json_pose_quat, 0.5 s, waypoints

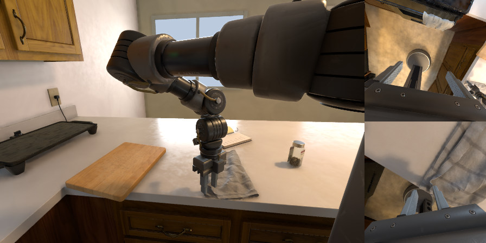R 207 -546 39, 0 0 -100, -71 -70 0, 39. L 455 -46 405, 0 0 -100, 0 -100 0, 110. Camera 249 -50 432, 9 -95 -31, -100 -8 -2
{"right": {"position": [0.207, -0.546, 0.039], "rotation": [0.000, -0.922, 0.388, 0.000], "gripper": 0.039}, "left": {"position": [0.455, -0.046, 0.405], "rotation": [0.001, -1.000, 0.000, 0.000], "gripper": 0.110}}

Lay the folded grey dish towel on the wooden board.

{"right": {"position": [0.216, -0.542, 0.057], "rotation": [0.000, -0.916, 0.401, 0.001], "gripper": 0.042}, "left": {"position": [0.455, -0.045, 0.405], "rotation": [0.000, -1.000, 0.000, 0.000]}}
